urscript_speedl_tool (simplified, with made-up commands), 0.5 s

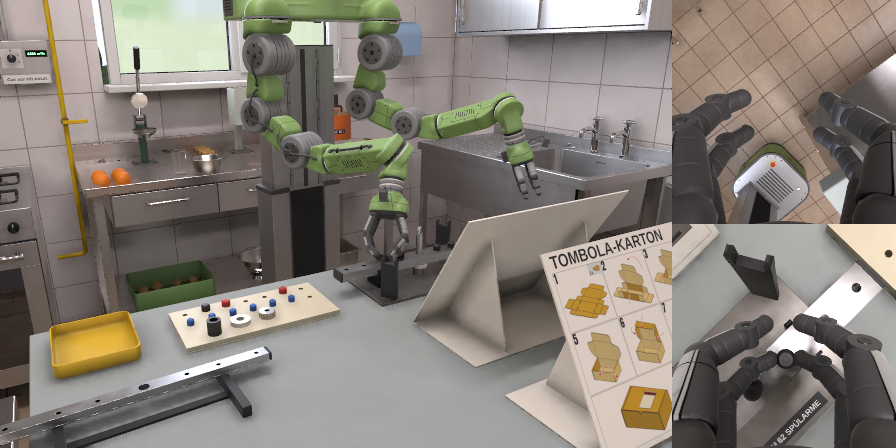R 107 469 1216, -13 86 -48, -96 0 27, 16, tips 18 -16 146, 18 16 146, -18 16 145, -18 -13 145. L 571 415 1593, 33 94 -6, -18 0 -98, 57, tips 18 37 146, 18 -36 147, -18 -36 147, -18 37 147. Base. Camera 554, 0 31 95, 100 1 0

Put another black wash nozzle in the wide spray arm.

right: speedl(in_tool([0.014, 0.000, -0.024, 0.00, 0.00, 0.00]), a=5)
right: rq_move(210)
right: set_thumb([0.000, -0.005, 0.000])
right: set_index([0.000, 0.007, -0.001])
right: set_middle([0.000, 0.029, 0.008])
right: set_ring([0.000, -0.030, 0.008])
left: speedl(in_tool([0.000, 0.000, 0.000, 0.00, 0.00, 0.00]), a=5)
left: rq_move(138)
left: set_thumb([0.000, 0.000, 0.000])
left: set_index([0.000, 0.000, 0.000])
left: set_middle([0.000, 0.000, 0.000])
left: set_ring([0.000, 0.000, 0.000])
set_base([0.000, 0.000, 0.000])
